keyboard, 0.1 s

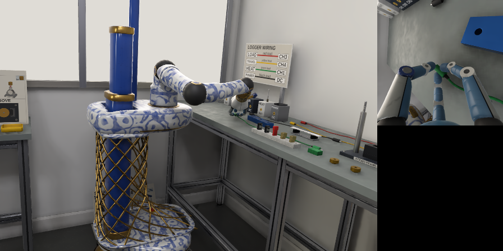R 277 310 1651, -1 68 73, 1 73 -68, 14, tips 0 -20 147, 10 3 145, -15 3 147. Base. Camera 1190, 2 23 97, 100 -7 0

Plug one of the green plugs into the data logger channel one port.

> d1 r8 s3 x14
